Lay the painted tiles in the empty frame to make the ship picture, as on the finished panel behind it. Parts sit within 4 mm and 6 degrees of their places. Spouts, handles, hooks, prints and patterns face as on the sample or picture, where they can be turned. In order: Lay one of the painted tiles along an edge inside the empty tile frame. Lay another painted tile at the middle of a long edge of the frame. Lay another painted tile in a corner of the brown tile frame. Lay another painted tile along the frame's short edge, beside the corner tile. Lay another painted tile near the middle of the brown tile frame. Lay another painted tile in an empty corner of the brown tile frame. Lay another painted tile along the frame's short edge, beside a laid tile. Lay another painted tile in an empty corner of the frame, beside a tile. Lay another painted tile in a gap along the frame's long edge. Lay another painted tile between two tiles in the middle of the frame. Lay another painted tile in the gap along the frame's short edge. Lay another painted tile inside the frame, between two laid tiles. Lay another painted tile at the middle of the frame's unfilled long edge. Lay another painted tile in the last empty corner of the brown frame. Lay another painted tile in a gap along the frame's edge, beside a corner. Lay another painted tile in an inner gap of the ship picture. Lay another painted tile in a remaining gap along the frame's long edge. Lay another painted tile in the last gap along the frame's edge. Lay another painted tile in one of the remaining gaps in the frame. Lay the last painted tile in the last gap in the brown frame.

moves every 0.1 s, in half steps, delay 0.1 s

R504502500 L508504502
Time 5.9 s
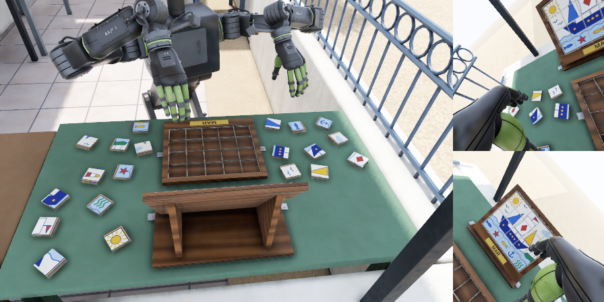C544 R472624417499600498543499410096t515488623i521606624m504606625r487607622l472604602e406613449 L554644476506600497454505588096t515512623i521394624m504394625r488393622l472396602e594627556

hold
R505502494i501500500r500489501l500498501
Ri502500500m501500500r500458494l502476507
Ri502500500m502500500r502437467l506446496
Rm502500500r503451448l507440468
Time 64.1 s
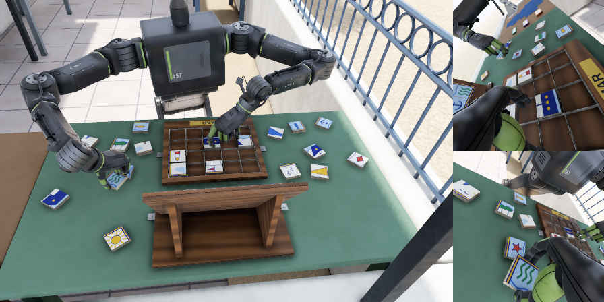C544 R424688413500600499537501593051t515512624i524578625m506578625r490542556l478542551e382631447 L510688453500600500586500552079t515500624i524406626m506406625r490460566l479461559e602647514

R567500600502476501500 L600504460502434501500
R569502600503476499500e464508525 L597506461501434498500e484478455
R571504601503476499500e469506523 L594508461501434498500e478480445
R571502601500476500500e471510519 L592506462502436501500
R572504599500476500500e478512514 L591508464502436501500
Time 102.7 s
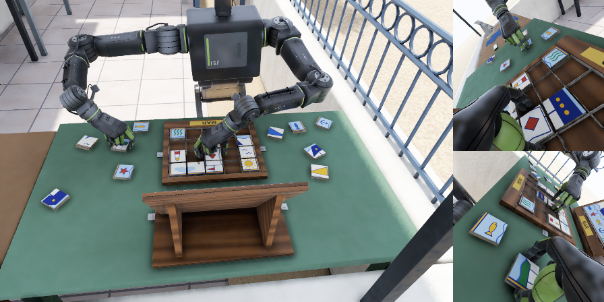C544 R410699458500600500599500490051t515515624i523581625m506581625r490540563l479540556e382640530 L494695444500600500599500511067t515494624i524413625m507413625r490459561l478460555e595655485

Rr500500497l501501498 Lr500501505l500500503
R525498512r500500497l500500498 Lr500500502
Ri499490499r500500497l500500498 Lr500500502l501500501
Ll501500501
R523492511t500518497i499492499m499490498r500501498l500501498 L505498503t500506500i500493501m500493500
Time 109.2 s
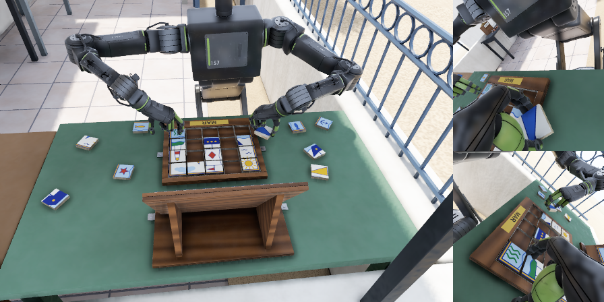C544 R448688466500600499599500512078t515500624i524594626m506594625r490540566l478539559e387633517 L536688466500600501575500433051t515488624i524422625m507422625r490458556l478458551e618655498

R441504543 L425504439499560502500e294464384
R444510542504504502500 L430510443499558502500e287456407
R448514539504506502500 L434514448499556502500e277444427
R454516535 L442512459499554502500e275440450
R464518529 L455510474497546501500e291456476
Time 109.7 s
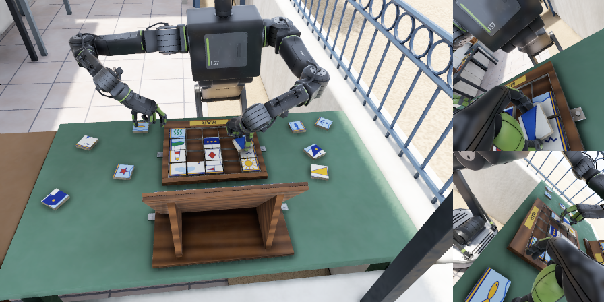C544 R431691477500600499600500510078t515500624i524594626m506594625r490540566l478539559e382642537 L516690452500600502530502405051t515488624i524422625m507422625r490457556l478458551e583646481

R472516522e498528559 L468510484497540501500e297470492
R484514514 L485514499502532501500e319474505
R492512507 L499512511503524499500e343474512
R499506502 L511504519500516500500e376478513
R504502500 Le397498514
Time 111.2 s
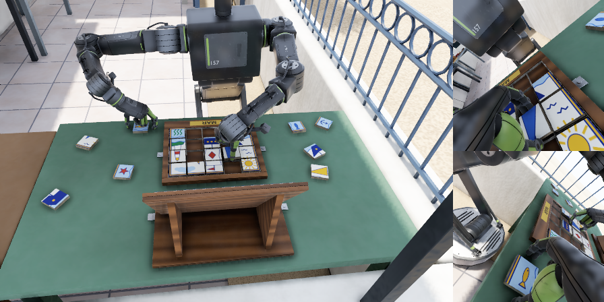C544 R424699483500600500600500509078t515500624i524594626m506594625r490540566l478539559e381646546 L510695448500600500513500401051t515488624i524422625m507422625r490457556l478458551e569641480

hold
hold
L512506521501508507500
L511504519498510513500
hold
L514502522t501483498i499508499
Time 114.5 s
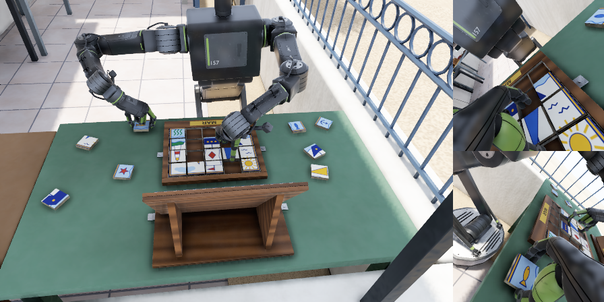C544 R425695483500600500600500509051t515514624i524580625m506580625r490542556l478541551e381645545 L510692449496600499512500401079t515500625i524406625m506406626r490460566l478461560e573641480

R567460490 L571482541501498498500
R594468486505504503500 L598486554501498498500
R613478484 L617492566502496496500e545488508
R621488484 L628498571502494496500e556484518
R626496484507508504500 L630502572503492499500e552486521
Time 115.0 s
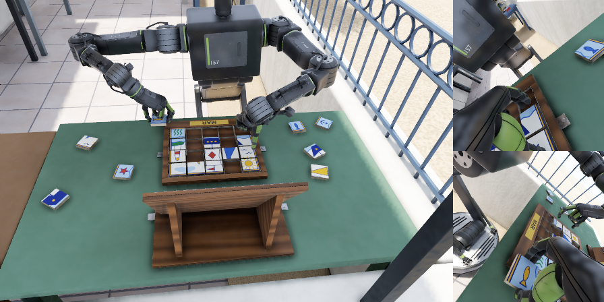C544 R448688480500600500599500511051t515514624i524580625m506580625r490542556l478541551e383637527 L534688463499600498516499401080t515501624i524406625m507406626r490460566l478461560e604638488

R626504484 L629508574503494499500e549492526
R627506482508510502500 L629512569503494499500e545488531
R624512483e524488456 L629520569503494499500
R618516486507508504500t502517498i499492499r500501500e523494462 L622522564502494501500
R605514489e516502477 L603524553502496501500
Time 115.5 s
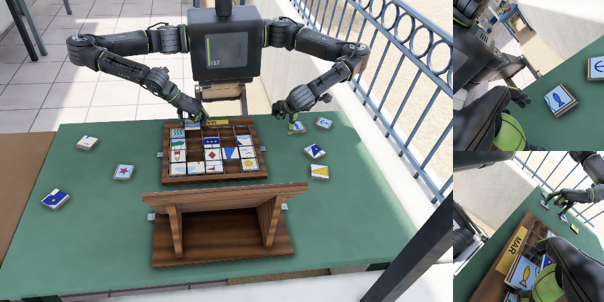C544 R480690477499600501599500512051t515514624i524580625m506580625r490542556l478541551e400624497 L567690483499600499521499402080t515501624i524406625m507406626r490460566l478461560e633639512

R582516491505506503500e499516497 L577524538502496501500
R556514494 L549520524
R534510499 L527512509
L511508501
hold
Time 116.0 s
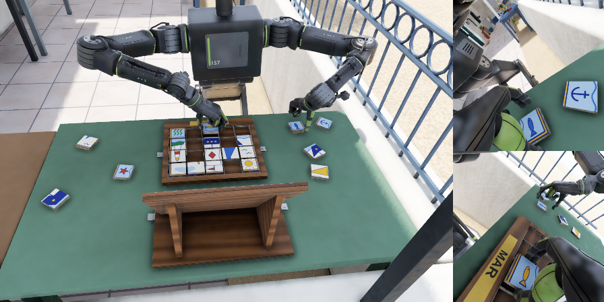C544 R491692476499600502599500511051t515514624i523580625m506580625r490543556l478541551e410622487 L579693489499600500523500403080t515501624i524406625m507406626r490460566l478461560e639641522

hold
hold
R509506500504504502500t501518497 L494510499
R507510499 L484516501500502500500
R507514499504504502500 L483522503
R507518499 L488526501
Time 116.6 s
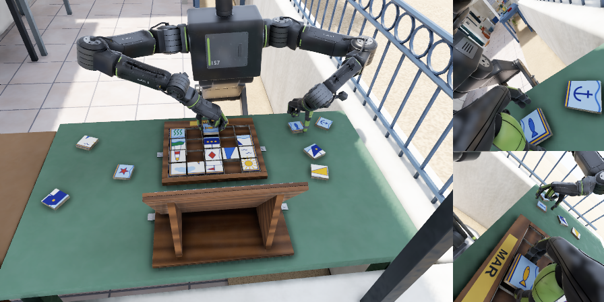C544 R491693475500600501599500512051t515514624i524580625m506580625r490543556l478541551e409623487 L576695490500600500522500402080t515501624i524406625m507406626r490460566l478461560e639642520

R508516502 L496522498
R510510503 L502518496
hold
hold
R508502502
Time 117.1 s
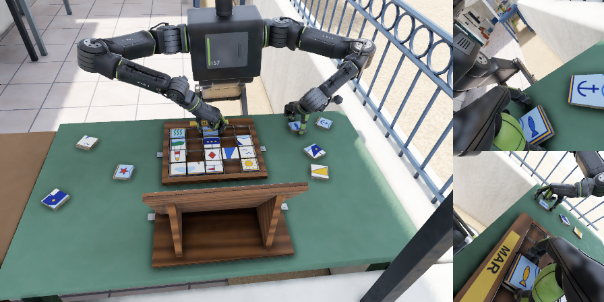C544 R491696475500600500599500513051t515514624i523580625m506580625r490543556l478541551e409624487 L575699491500600500522500402080t515501624i524406625m507406626r490460566l478461560e638643520

hold
Rt500513499i500494500m500493499 Lt500494500i500506500m500506500
Rt500504500i500498500m500498500 Lt500488500i500512500m500512500
Rt500499500i500501500m500501500 Lt500489500i500512500m500512500
Rt500497500i500503500m500503500 Lt500489500i500510500m500506500
Rt500496500i500505500m500505500 Lt500503500i500505500m500505500
Rt500493500i500507500m500506500r500499502l500500503 Lt500499500i500501500m500502500
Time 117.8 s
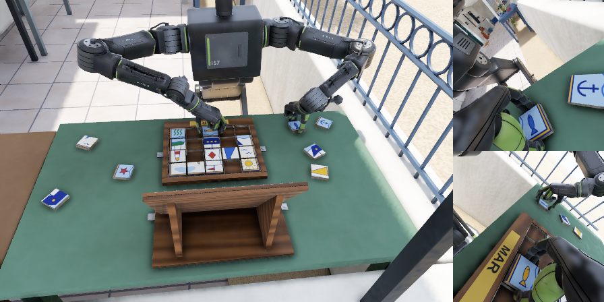C544 R491696475500600500599500513056t515511624i524583626m506583626r490543556l478541551e409624487 L575699491500600500522500402054t515488625i524420626m507418626r490460566l478461560e638643520

Rt500495500i500504500m500504500r500498506l500499503 Lt500491499i499504500m500505499r500500498l501499498
Ri500501500r500499504l501498506 Lt501481498i499508499m500508498r500500497
Rl500499503 Lt501480497i499510498m499510497l501500497
Rr500500502l500500503 Lt501479497i499512498m499512497r500500497l501500497
Rt500501500l500500502 Lr500500497
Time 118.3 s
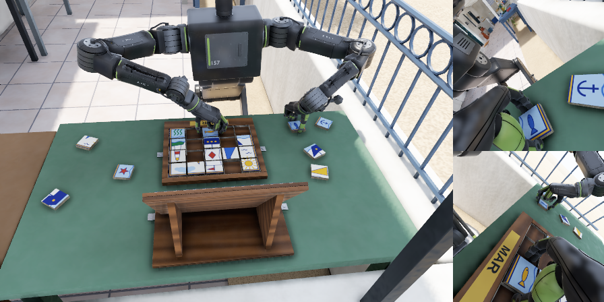C544 R491695475500600500599500513066t515506625i524587626m506587626r490541561l478540556e409624487 L575699491500600500522500402051t515487624i524422625m506421625r490460563l479461557e638643520

Rr500500502 Lr500500497l500500498
Rr500500502 Lr500499497l500500498
Rt500494500i500506500m500506500r500500502l501500501 L503502495t501480497i499510499m500510498l500500498
R508494502t500493500m500507500r500500502 L502490496t501481497r500499497l500499498
R503484499i500505500 L500478496500496500500i500509499m500509498l500499498
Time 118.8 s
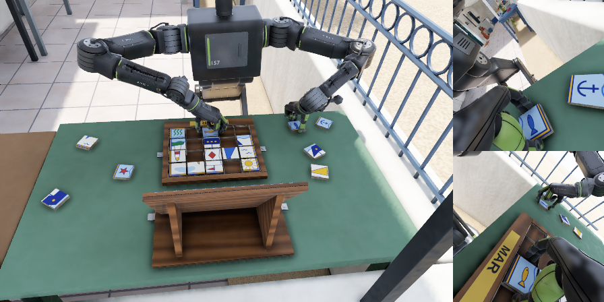C544 R491695475500600500599500513072t515504625i524591626m506591626r490541564l479540559e409624487 L575698490500600500522500402051t515488624i523422625m506422625r490459559l479460553e638642520

R486474484504508502500r500499501l500499501 L487468494500488500500t500482498r500499498
R465472467504510502500r500499501 L471466490499476502500t500483498l500499499
R438478450504510502500e404540600 L452472485499460502500r500499499
R418486436503510504500e412540599 L435480482500446500500t501484498i499508499m500508499r500498499l500499499
R409492427501510503500e420542595 L426488482502440501500
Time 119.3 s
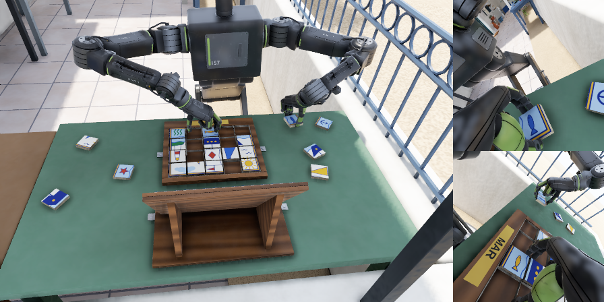C544 R477689465500600501600500509079t515500625i524594626m506594626r490540566l479539560e400625496 L564689488500600500549499413051t515488624i524422625m506422625r490458556l478459551e637640518

R404496424499508502500e436542582 L425496481502436501500e447476421
R402498423499508502500 L425500481499434502500t501485498e441478420
R403502426499508502500 L425502481499436502500e441478420
R403506426499508502500 L425506481499436502500t501486498i499507499e435474415
R404508424501508503500 L429510477500436500500e428470409
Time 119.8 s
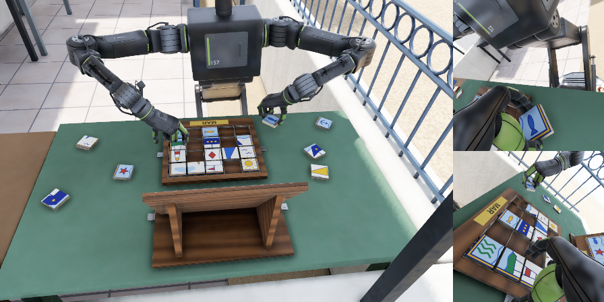C544 R451688447501600500600499502079t515500625i524594626m506594626r490540566l479539560e394629503 L545688484500600500587500450051t515488624i524422625m506422626r490457556l478458551e635638515

R405514425501508503500 L434510475499436502500e426458410
R410520429500506504500 L437512478499438502500t501484498e417450406
R427524444501504503500 L446512483499446502500
R452520461 L457510483499456502500
R475518479 L478510487499470502500
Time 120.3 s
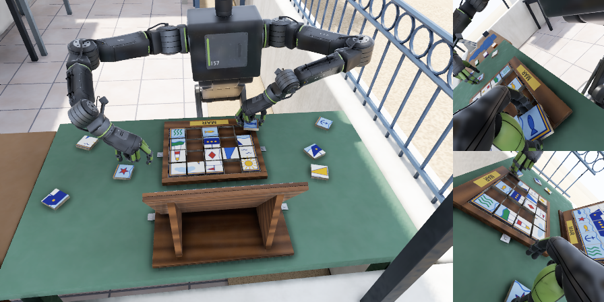C544 R427692429501600501600499497079t515500625i524594626m506594626r490540566l479539560e397631498 L526690480500600500600500502051t515488624i523422625m506422626r490457556l478458551e630633508

R493514492501498503500 L494508490499482502500
L509504491499490502500
R522504511 L516502490
hold
hold
